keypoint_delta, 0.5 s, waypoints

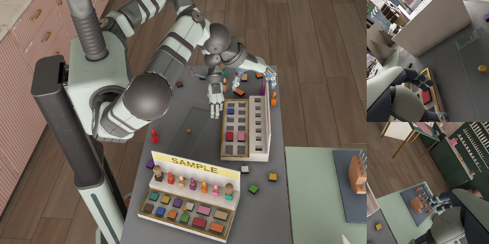R 118 671 758, 0 100 0, 99 0 17, 81, tips 13 -10 103, 18 89 104, 3 90 105, -11 90 102. L 9 1016 1010, -9 100 -2, -13 1 99, 49, tips 12 -8 104, 20 -70 105, 5 -70 105, -8 -34 55. Base. Camera 1120, -8 72 69, 99 10 0

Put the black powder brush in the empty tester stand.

R500500501 L384485664443494465508495480t500501500i500500500m500500500r500500500 B500500500
